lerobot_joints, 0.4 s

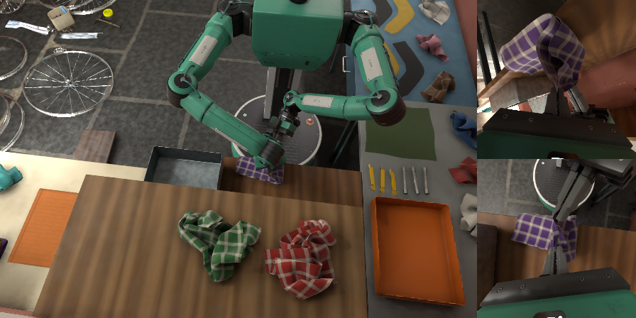R joints 92 19 -102 85 -71 85 -134, 566 -38 119, -29 1 -96, -29 95 10, 3. L joints 98 10 -129 130 9 -82 -89, 487 -38 114, 81 -36 -47, 57 66 48, 3. Torso joints 582. Base. Camera 1162 -67 1277, -46 -7 -88, -13 99 -1
{"right_j1.pos": 92.4, "right_j2.pos": 19.1, "right_j3.pos": -102.5, "right_j4.pos": 85.3, "right_j5.pos": -71.1, "right_j6.pos": 85.3, "right_j7.pos": -134.1, "right_grip.pos": 3, "left_j1.pos": 98.0, "left_j2.pos": 9.6, "left_j3.pos": -129.1, "left_j4.pos": 129.5, "left_j5.pos": 8.6, "left_j6.pos": -81.9, "left_j7.pos": -89.2, "left_grip.pos": 3, "t1.pos": 581.5, "forward.pos": 0.0, "left.pos": 0.0, "turn_left.pos": 0.0}

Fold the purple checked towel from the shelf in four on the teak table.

{"right_j1.pos": 90.8, "right_j2.pos": 26.3, "right_j3.pos": -103.2, "right_j4.pos": 91.5, "right_j5.pos": -78.5, "right_j6.pos": 82.1, "right_j7.pos": -149.9, "right_grip.pos": 3, "left_j1.pos": 97.5, "left_j2.pos": -2.9, "left_j3.pos": -130.7, "left_j4.pos": 121.5, "left_j5.pos": 13.7, "left_j6.pos": -84.7, "left_j7.pos": -98.4, "left_grip.pos": 4, "t1.pos": 581.5, "forward.pos": -0.1, "left.pos": 0.1, "turn_left.pos": 0.0}
